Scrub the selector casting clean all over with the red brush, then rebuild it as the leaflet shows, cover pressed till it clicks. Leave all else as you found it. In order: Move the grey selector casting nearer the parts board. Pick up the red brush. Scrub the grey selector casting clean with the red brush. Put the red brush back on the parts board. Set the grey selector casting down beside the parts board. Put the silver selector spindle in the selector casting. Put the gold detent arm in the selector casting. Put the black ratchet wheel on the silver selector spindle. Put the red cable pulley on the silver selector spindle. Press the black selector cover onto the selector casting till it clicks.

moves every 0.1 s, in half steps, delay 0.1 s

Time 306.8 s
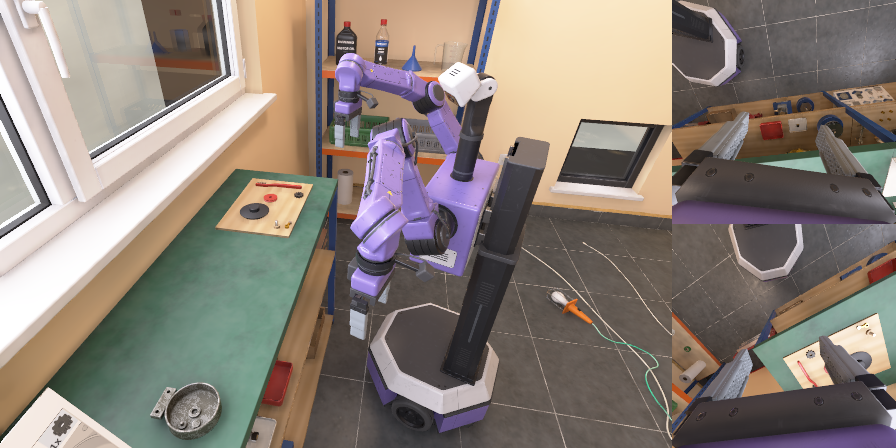C535 R512624544500600500451500413094e582598581 L518647378500600500452500412094e534589460

hold
R500496500 L500496500
R500484500e500484500 L500484500e500484500
R500468500e500468500 L500468500e500468500
R500450500e500452500 L500448500e500452500
R502436500e501444494 L502434500e504444499
R502434500e501442494 L500434500e504442499
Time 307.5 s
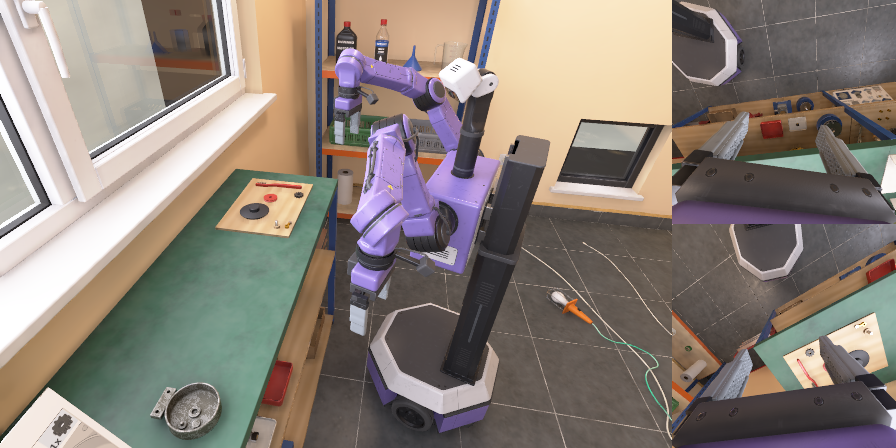C535 R512620544500600500451500413094e582594580 L518643378500600500452500412094e534586460

R500436500e501442494 L500436500e504442499
R500442500e500444498 L500442500e500444500
R500444500e500444500 L500446500e500444500
R500444500e500444500 L500446500e500444500
R500444500e500444500 L500444500e500444500
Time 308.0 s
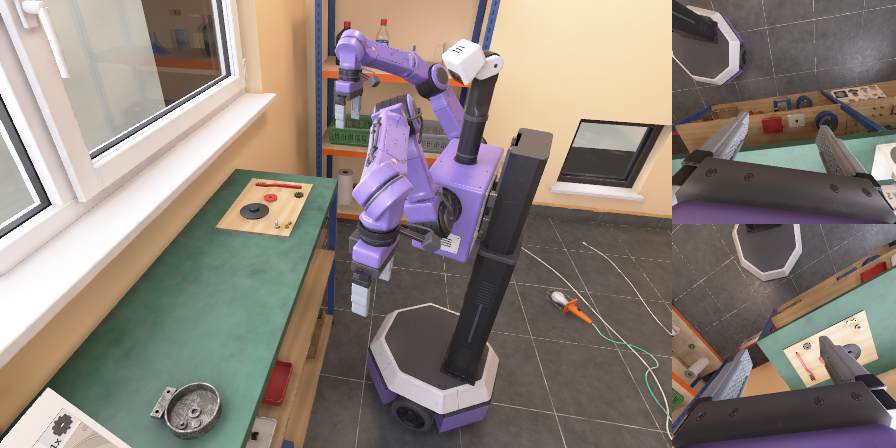C535 R512608544500600500451500413094e582583579 L518630378500600500452500413094e535574460

R500444500e500444500 L502444500e500444500
R500448500e500444502 L502446500e498444502
R500456500e500446510 L500456500e496446501
R500472500e500460510 L500470500e496460501
hold
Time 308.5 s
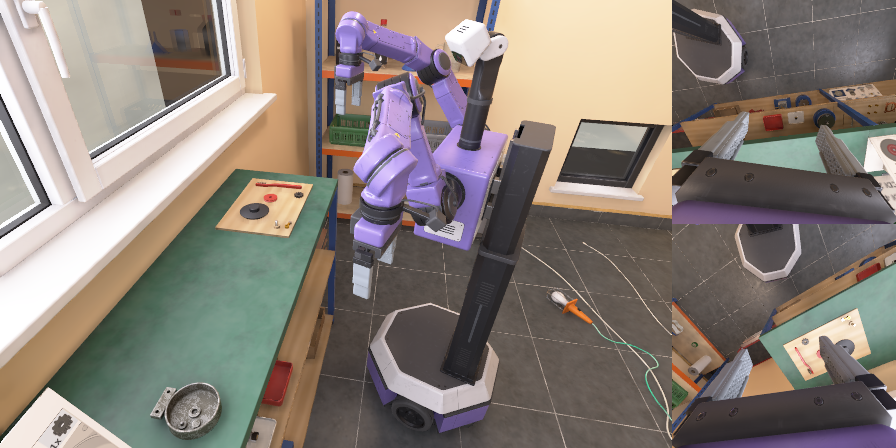C535 R512597544500600500451500413094e582572580 L518619377500600500452500412094e535563460

hold
hold
hold
B500500504
R502498502 B500500512
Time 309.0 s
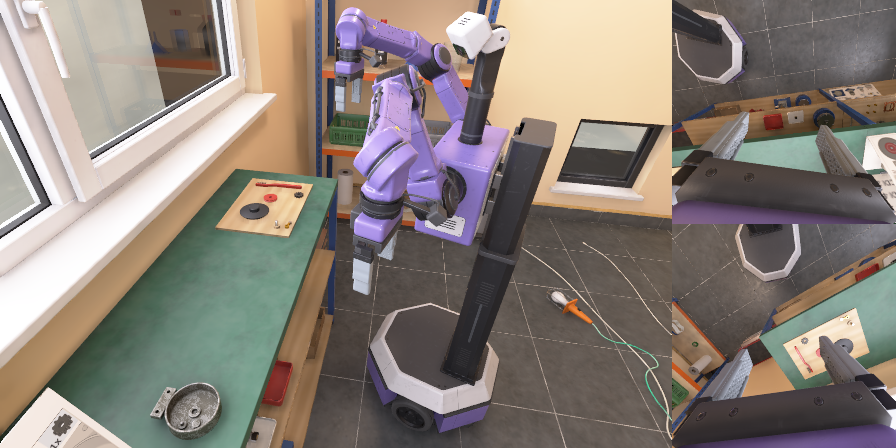C535 R512595544500600500451500413094e582569581 L518618377500600500452500412094e534560460

B500500524
R500498498 B500500536
L502500499 B500500547
B500500556
L503500499 B500500565
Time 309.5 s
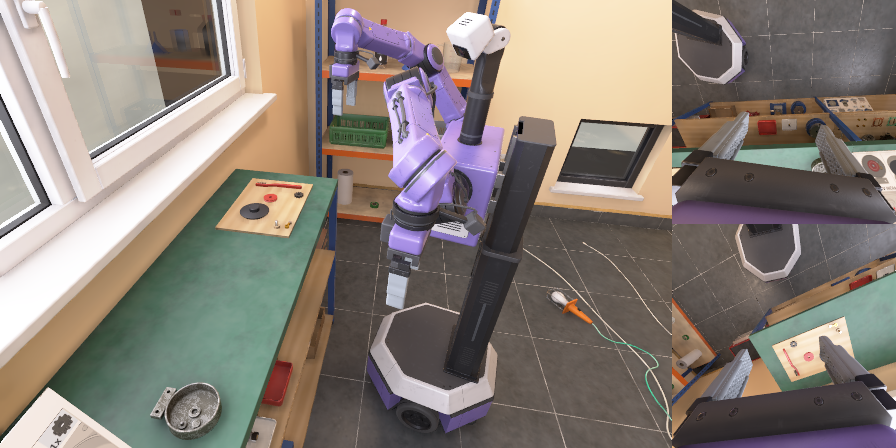C535 R508595533500600500461500408094e575569578 L533618368500600500462500408094e539560453

R501500498 L503500499 B500500572
B500500578
L503500499 B500500582
L503500499 B500500585
B500500585
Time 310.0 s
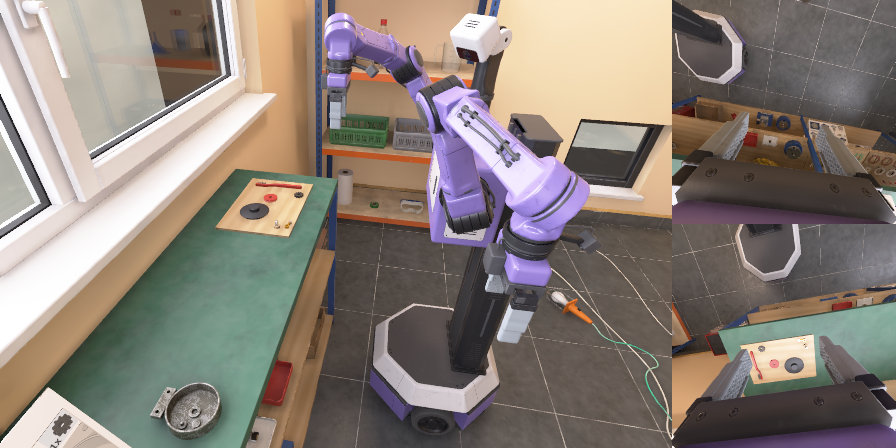C535 R503595505500600500487500401094e557569566 L571618353500600500487500401094e553560437

B500500584
B500500582
B500500578
B500500572
B500500564
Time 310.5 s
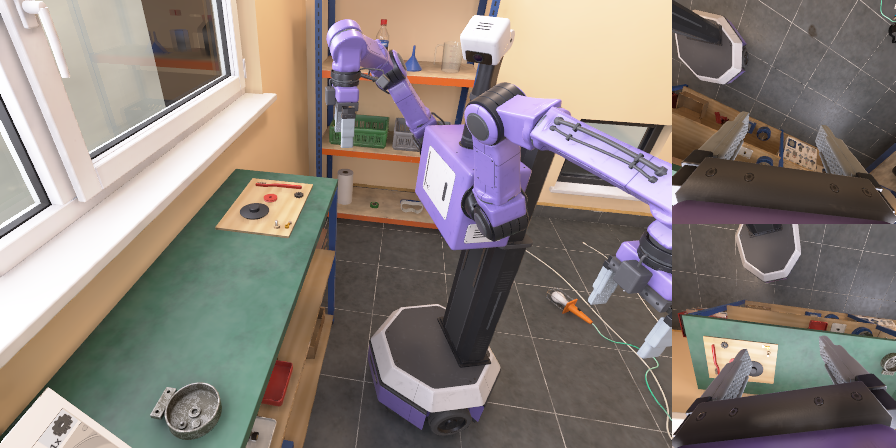C535 R507595475500600500516500401094e541569549 L615618348500600500516500401094e575560424

L498498501 B500500556
B500500546
B500500536
B500500524
R498500504 L496500500 B500500512
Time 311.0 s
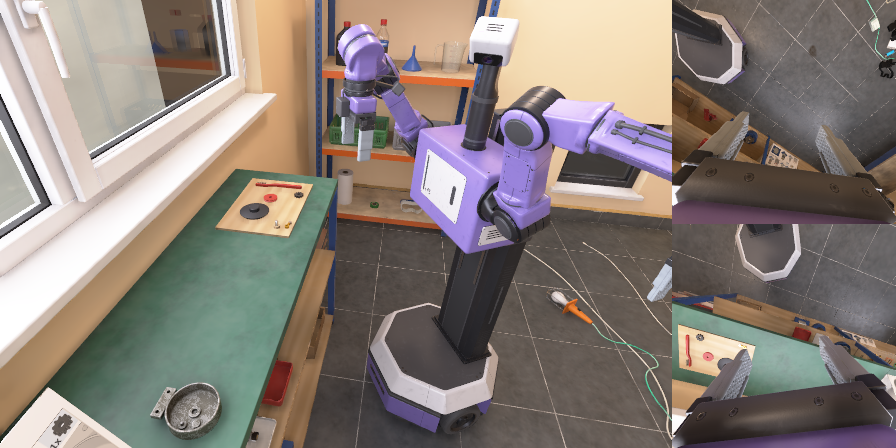C535 R513595458500600500532500405094e533569535 L641618351500600500532500405094e590560419

B506500503
B518500500
B535500500
B548500500
L488500495 B557500500
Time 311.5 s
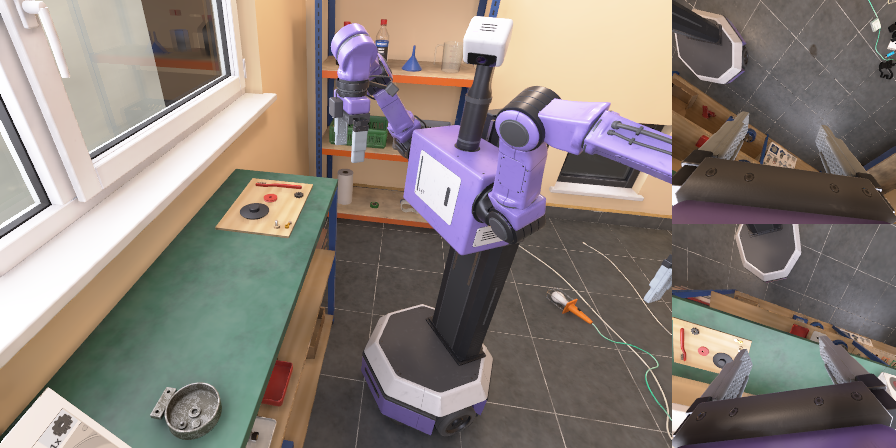C535 R506595455499600500534500406094e526569532 L635618349499600500534500406094e585560416

B557500500
B552500501
B540500501
B525500501
B509500498
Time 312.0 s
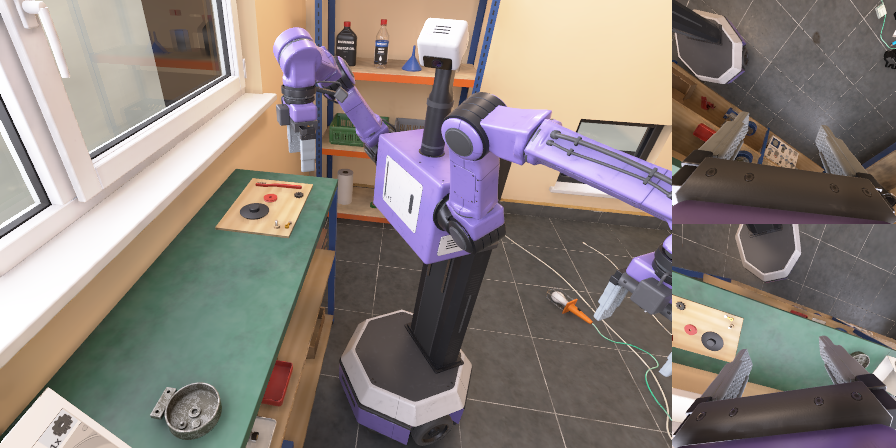C535 R480596445500600500534500406094e502569523 L610618340501600500534500406094e561560407

B501500489
B499500476
R500498504 B500500461
L491500501 B500500448
B500500437
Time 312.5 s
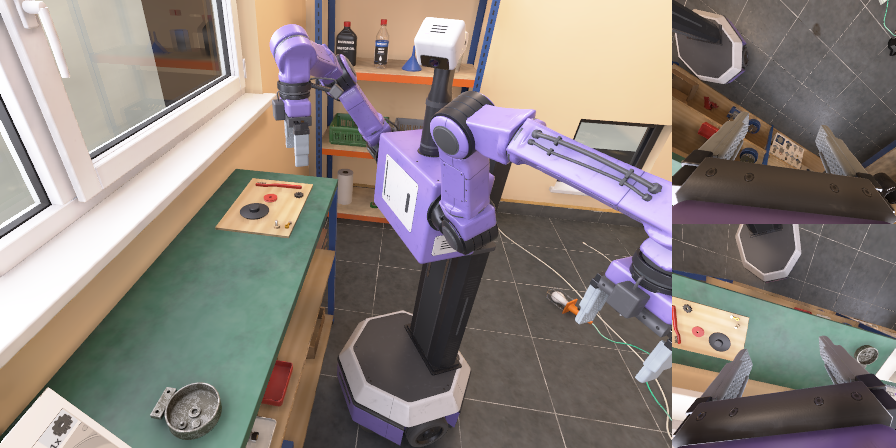C535 R478595452500600500526500404094e501569526 L599618338500600500527500404094e554560408

L496498501 B500500429
R504498505 B500500424
B500500420
B500500418
B500500419
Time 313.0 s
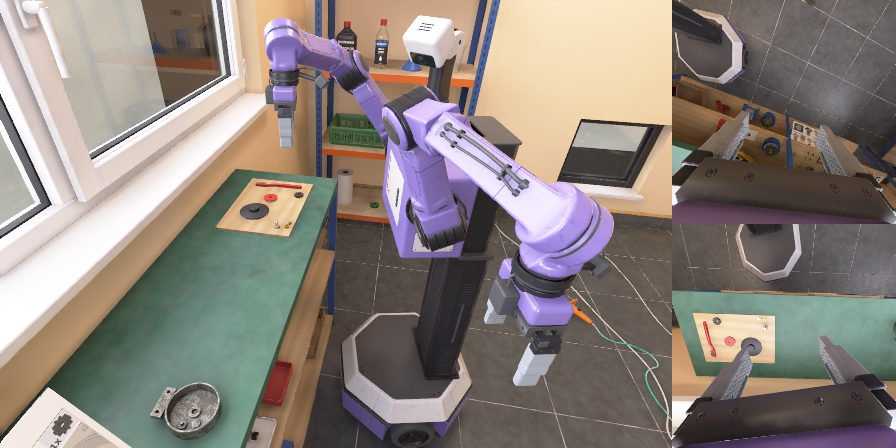C535 R471595479500600500501500400094e512569544 L558618337500600500501500400094e534560416

B500500424
B500500430
B500500439
B500500449
R499500497 L503500499 B500500462
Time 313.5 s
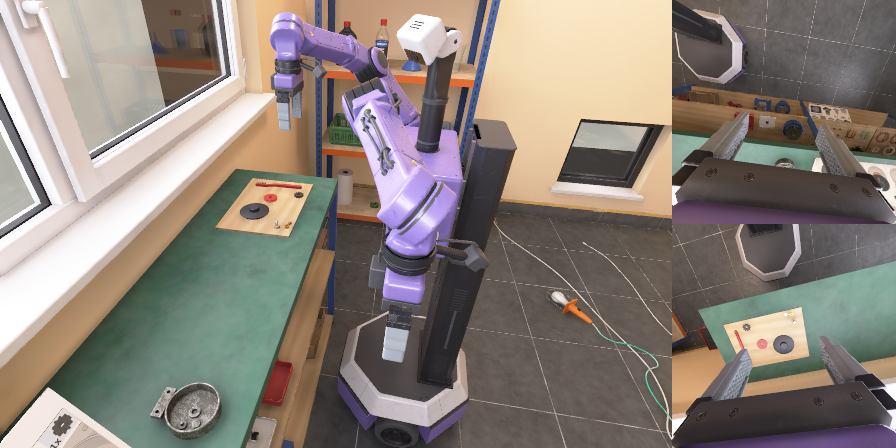C535 R471595506500600500476500403094e528569559 L521617346500600500476500403094e516560429

B500500475
hold
L503502497
L503502497
R501500498
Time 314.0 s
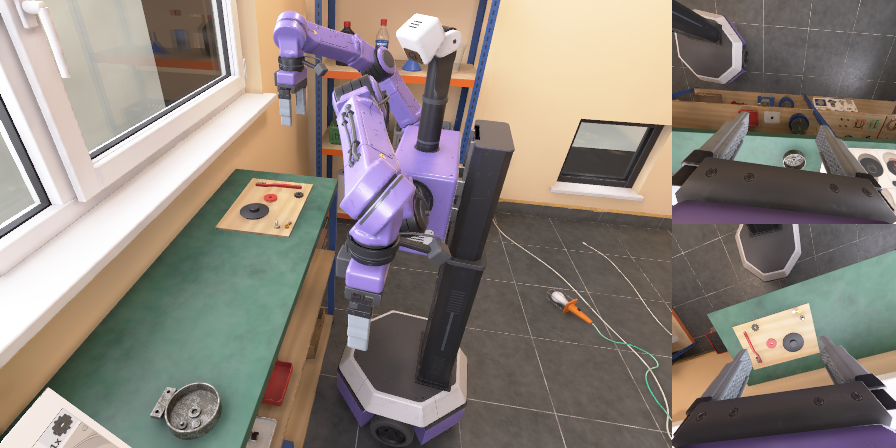C535 R472595512500600500470500404094e534569562 L512618350500600500471500404094e512560434

hold
hold
hold
L498502499501500498500
L492508499502502495500
L483518499505504489500e493504486
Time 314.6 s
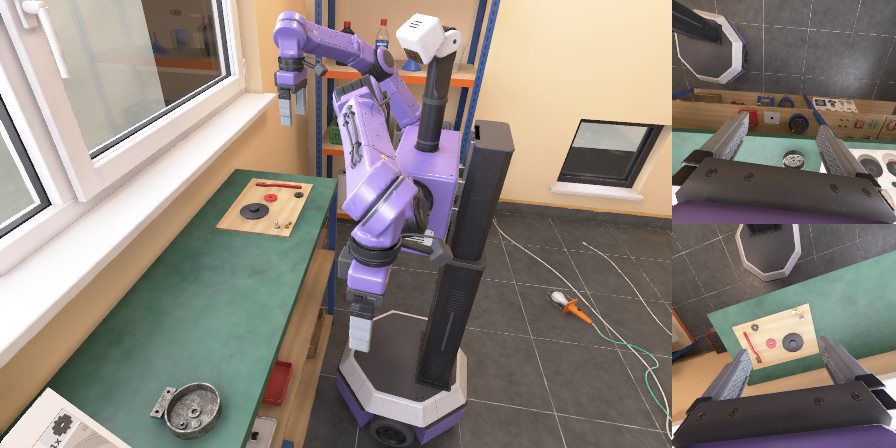C535 R472595511500600500471500404094e533569562 L513618350500600500471500404094e512560434

L475530498510506483500e490506478
L464542497512508477500e486510468
L453554497516510470500e480514461
L441564496515514465500e474520454
L428572499514516463500e473524447
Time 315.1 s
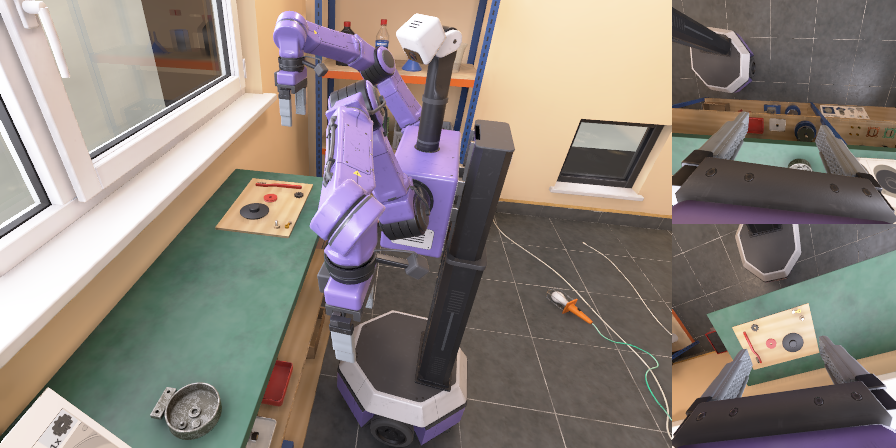C535 R472595512500600500471500404094e533569562 L508624349512599506468510406094e509562429

L419582501513520460500e471530441
L408588505509522460500e471534437
L397592509507526464500e470540434
L384594515502528470500e472544431
L375592521499528478500e474548430
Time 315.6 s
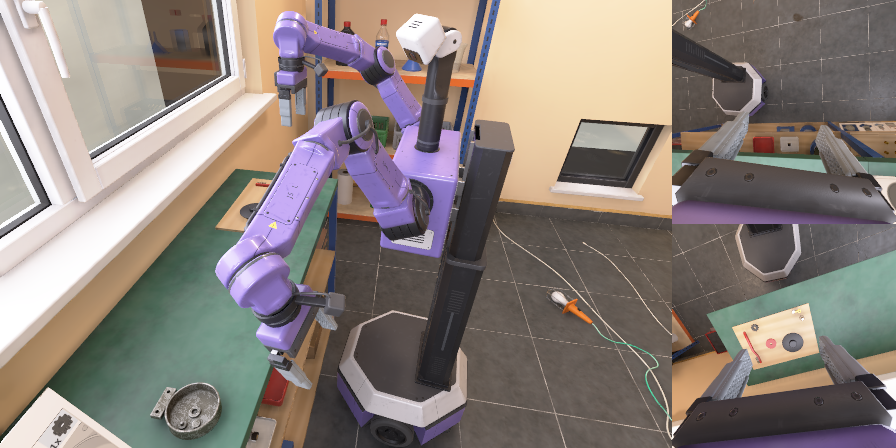C535 R472595511500600500471500404094e533569562 L491640349540591511461528412094e503568417

L365588528496526485500e477552429
L358580534492524494500e481556430
L355570537489520506500e484558432
L354556538488514517500e489560436
L357540537487506525500e493560438
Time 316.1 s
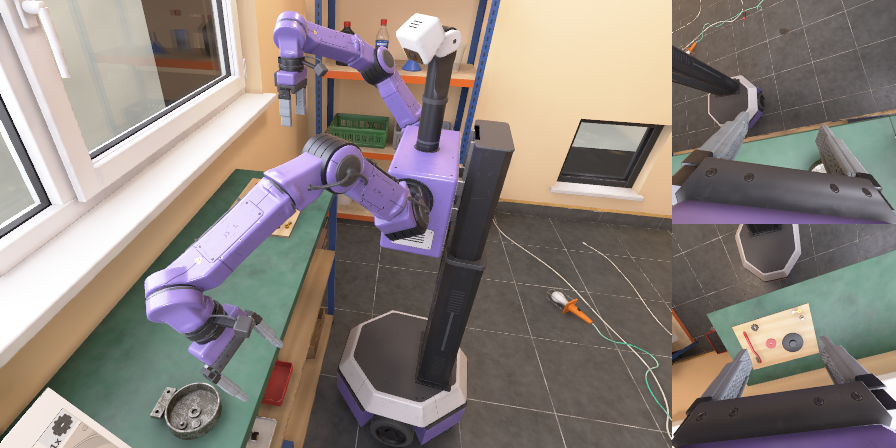C535 R472595511500600500471500404094e533569562 L465657355551586500449531420094e498579403

L363522533488498532500e498560440
L371506524490488537500e502558442
L385490513491480540500e506556446
L400480499493474541500e509554449
L416472487495468541500e513548455
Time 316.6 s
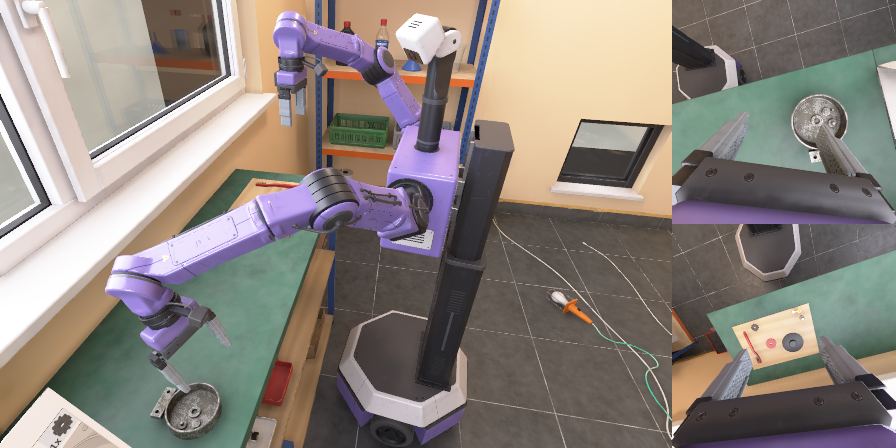C535 R472595512500600500471500404094e533569562 L439662361534594494446514417094e497591392

L433468475498464539500e516548459
L449468467500462535500e516542463
L462472462502464529500e514540469
L473476462502466525500e515532476
L483480464502470521500e512528479
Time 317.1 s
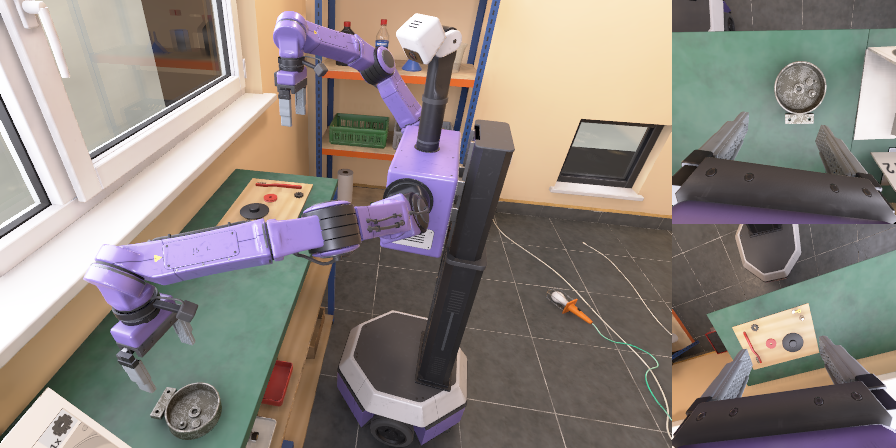C535 R472595511500600500471500404094e533569562 L425656356511599497465501406094e499600384

L491484472502476516500e513520481
L494488478501482512500e508514486
hold
hold
R499500502
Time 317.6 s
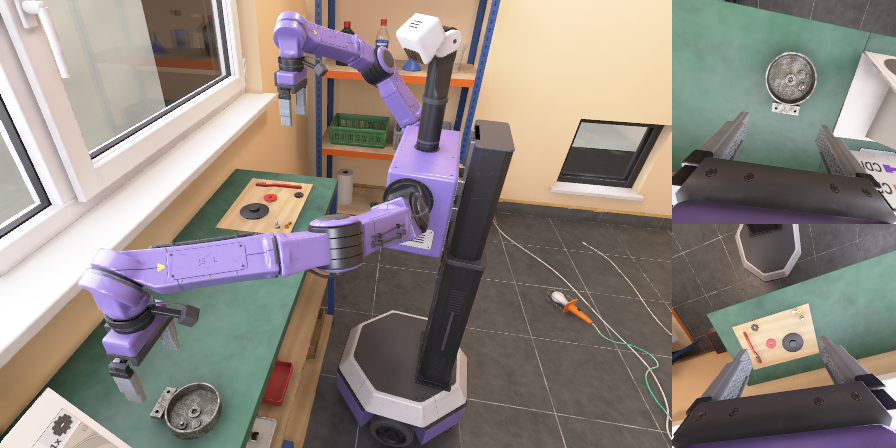C535 R472595511500600500471500404094e533569562 L423653351500600500481500402094e501604381

hold
hold
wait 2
R499500502
R494502504503504503500
R486504507507508510500
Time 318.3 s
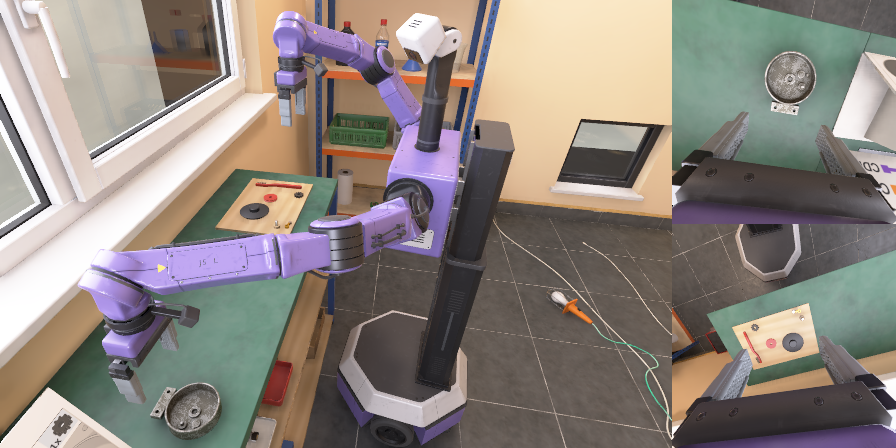C535 R472595512500600500471500404094e533569562 L423653351500600500481500402094e501604381

R475506511511512516500
R466508513512516523500
R453508517515520531500
R444506519516524538500
R434500521517526545500
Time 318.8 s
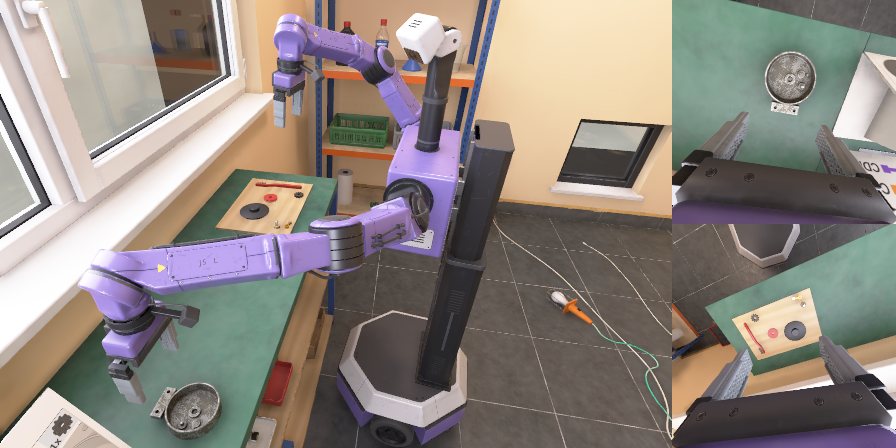C535 R467597514490599507463502407094e534569562 L423653351500600500481500402094e501604381

R428494521516528553500
R421488515514528558500
R415478510510528568500
R410466502504524574500
R407454492499520581500e509494500
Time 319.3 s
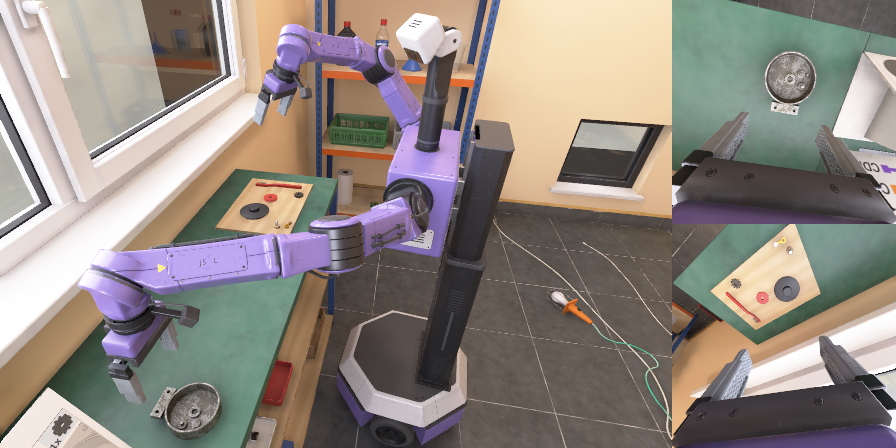C535 R453596517459589522446496416094e534568561 L423653351500600500481500402094e501604381

R409444478493512584500e512494499
R413434464487502588500e513494501
R420424447480492590500e510496507
R429416434474480589500e508496512
R439414421467466584500e505498518
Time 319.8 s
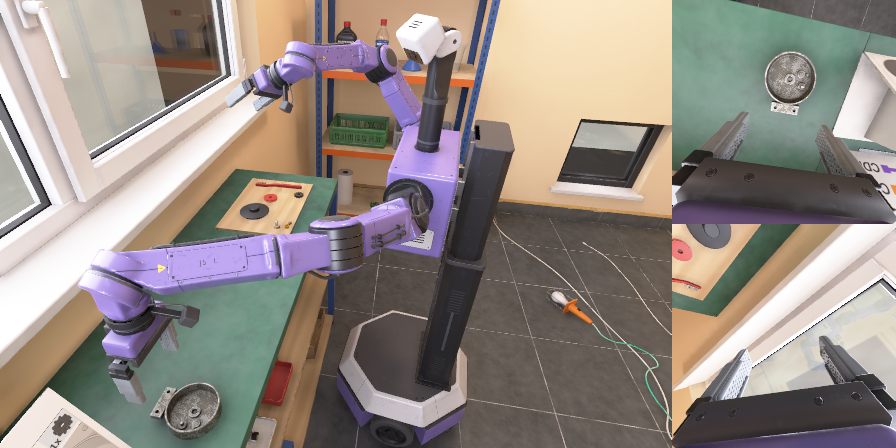C535 R435585513420555524450462422094e535568561 L423653351500600500481500402094e501604381

R451416413466452577500e505500524
R465426410466440566500e503502532
R479444414470430552500e501506538
R494468425477424538500e500508546
R507500440487422520500e500512550
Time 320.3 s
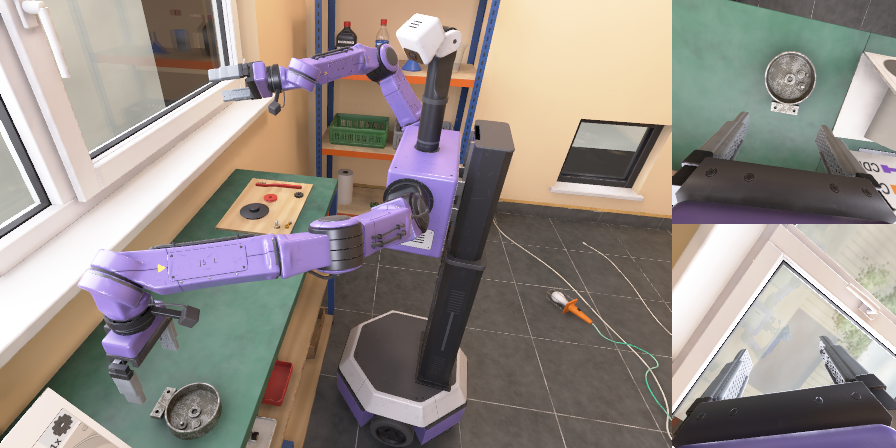C535 R425569497401510489501431427094e536568565 L423653351500600500481500402094e501604381

R518534453496422505500e498516554
R529570469507424490500e497520556
R539602486515428476500
R547634508523436462500e500522555
R553658532531444450500e501522553
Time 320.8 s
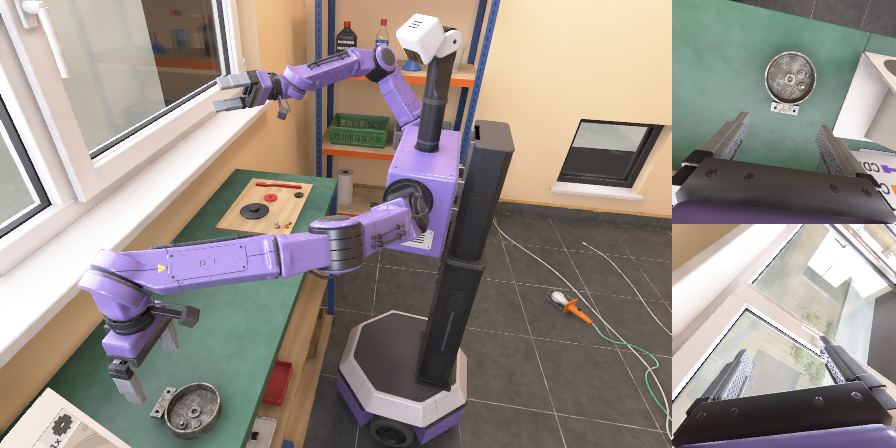C535 R428575487419504442539429441094e536570575 L423653351500600500481500402094e501604381

R560678557539456441500e502520549
R562690582546466435500e503520547
R566694603551476433500e503520543
R567688626556486433500e504520541
R569680642560496433500e504522537
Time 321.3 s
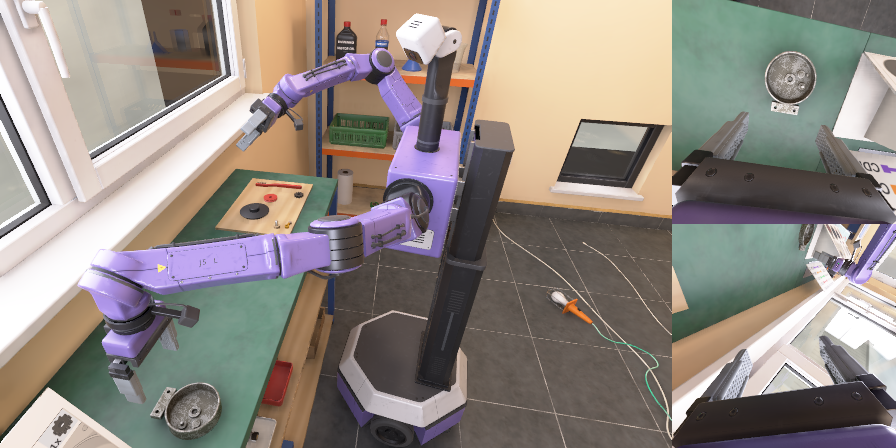C535 R439608498449545427531431435094e536575585 L423653351500600500481500402094e501604381

R567664654561504437500e504520535
R567646661561510442500e504520530
R563628663560514448500e503518528
R559608659560516454500e502516525
R553590652557516460500e501516522
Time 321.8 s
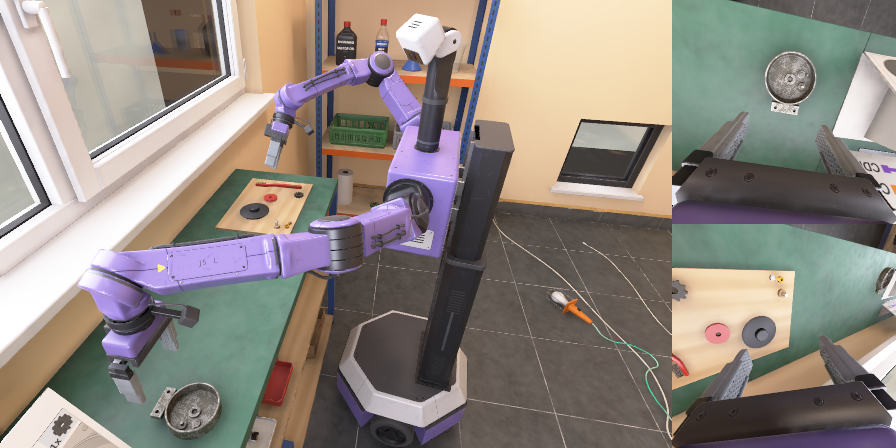C535 R452640526476585453505453412094e538579592 L423653351500600500481500402094e501604381

R550572640552516466500e503514519
R543556626547516473500e502512516
R537542608540514478500e503510512
R530532590534512482500e502508510
R524522570528510486500e501506507
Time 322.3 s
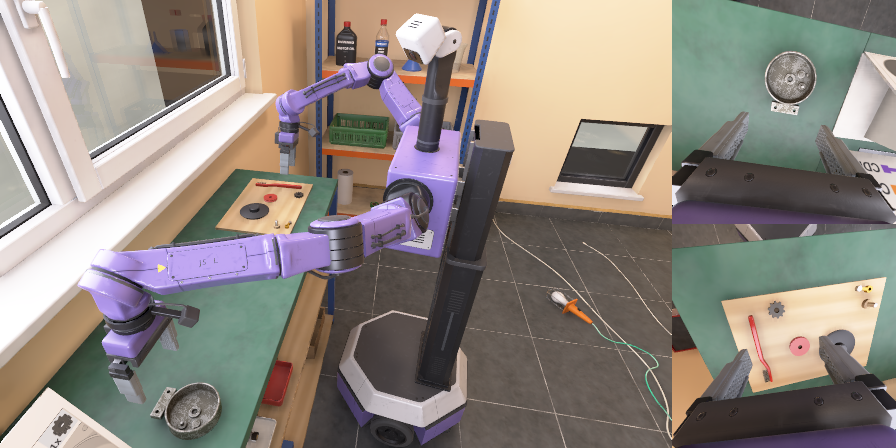C535 R462655553494599486487486402094e539581597 L423653351500600500481500402094e501604381

R516514548519508491500e500504504
R509508528e499502502
R505504513505502498500
hold
hold
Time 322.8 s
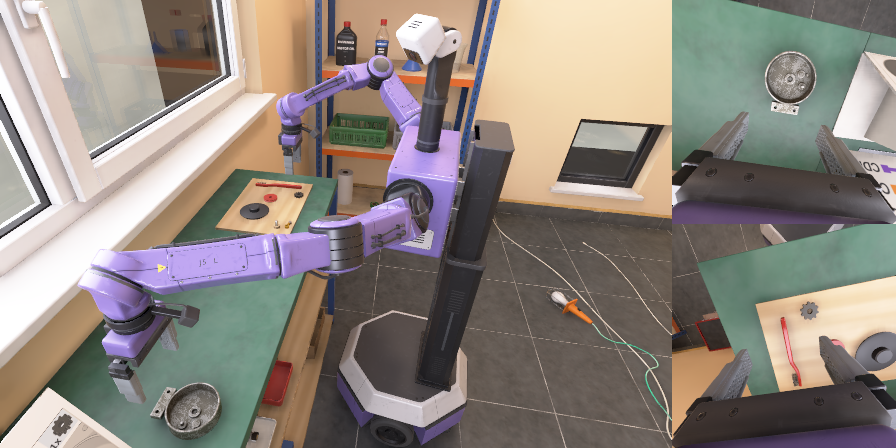C535 R465658563500600499482499402094e539582598 L423653351500600500481500402094e501604381

hold
R477534503500500500466 L496544498500500500492
R455566502500500500460 L495586498502500501486
R444594504503500499460e437550483 L491620496
R446598503503500499485 L488624497502498501500
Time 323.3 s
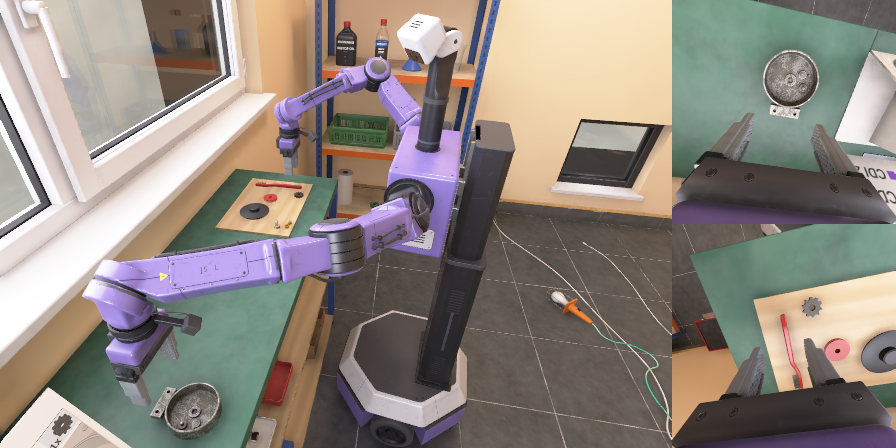C535 R462663563500600500481500402045e536584597 L422660350500600500481500402080e501606380

R464584502 L493602497
R484562502499500502500 L500574500
R495538502 L502540501
R500518500 L502520501
hold
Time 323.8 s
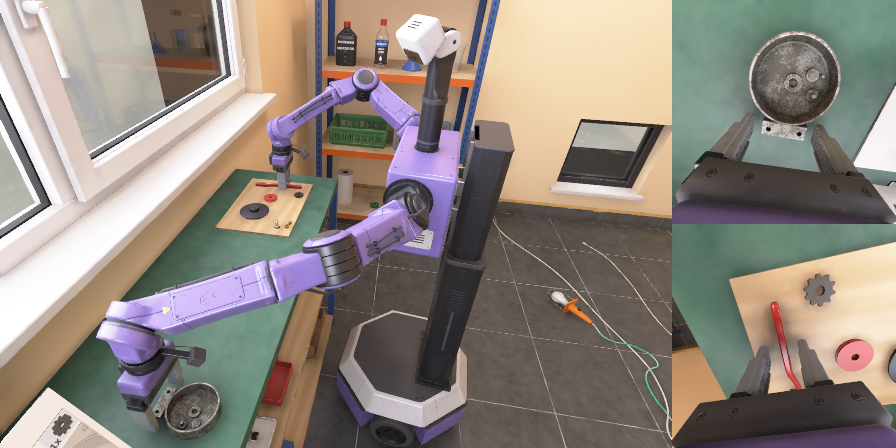C535 R456677564500600500482501402040e528592595 L421677350500600501482500402080e499612380

R500502500500500500460 L500502500500500500460
R500500500 L500500500500500500460
L500498500500500500460
L500498500500500500490
R500498500 L500496500500500500490
R500486500 L500484500500500500490
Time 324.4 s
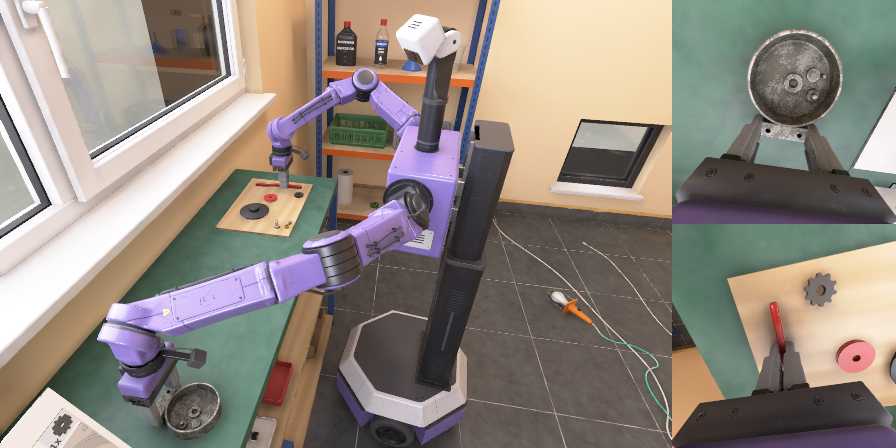C535 R456678564500600500482501402008e528592595 L421678350500600501482501402057e499612380

R500470500 L500470500
R502458501 L502456501
R502454501 L502454501
R502466501 L502464501
L502478501
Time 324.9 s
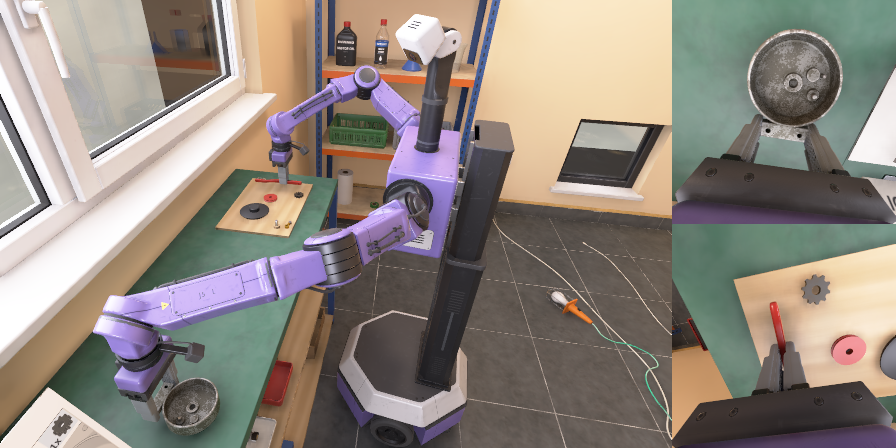C535 R456673564500600500482500402008e529590594 L421673350500600501482501402057e500610380

hold
hold
hold
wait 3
L501498503
R502500501
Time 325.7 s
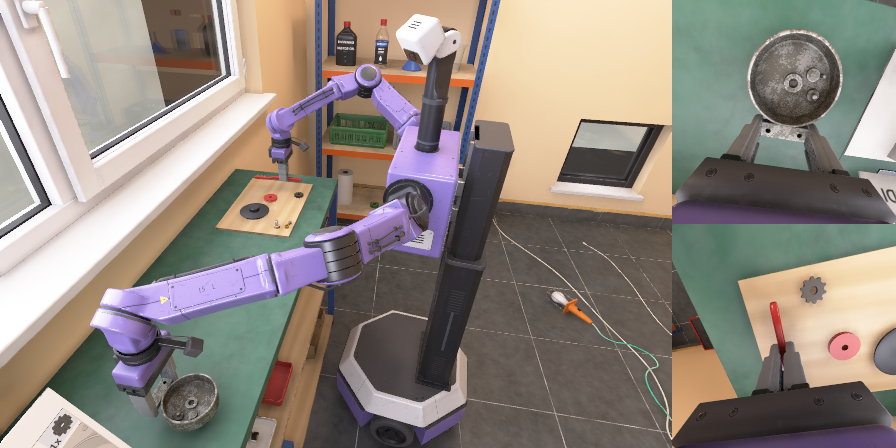C535 R456670564500600500482501402008e530589594 L421670350500600501482501402057e500609380

hold
hold
hold
R499486497499484502500e502504510 L511482529507516499500
R499472493498468504500 L523464558513530499500e538502473
R498458490498454504500 L532450582518542499500e550508465
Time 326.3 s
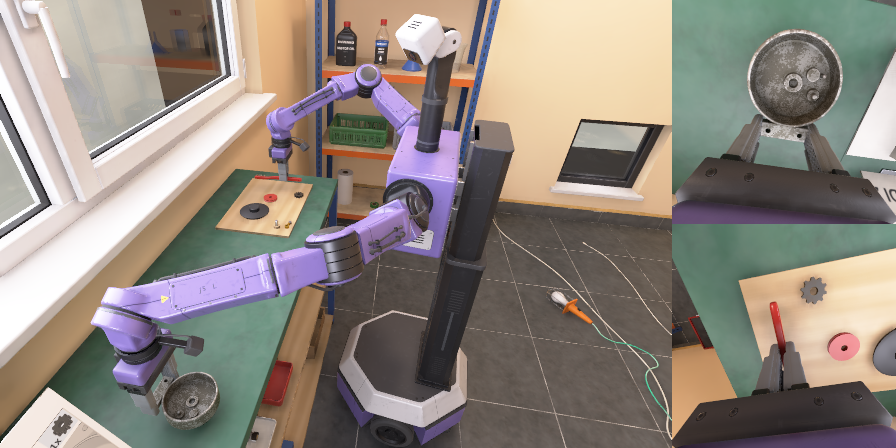C535 R456669563500600500485500401008e530589594 L422669352500600502479502402057e500609379

R499454488498450505500 L538444591522546499500e549516467
R497452488498450504500 L539444594522548499500e542530470
R496454485498450504500 L539446596525548498500e530540476
R496454485497450503500 L539448596524548500500e524546480
R498454486496448505500 L539446594523548502500e520544485
